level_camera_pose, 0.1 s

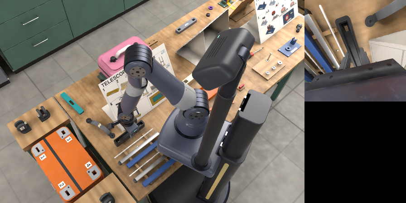R -122 1319 670, 0 100 0, -65 0 76, 29. Base. Camera 2189, 0 84 55, 100 0 0
R469830417500600500435500576029 B500500500

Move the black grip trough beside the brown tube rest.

R470834418500600501435500576000
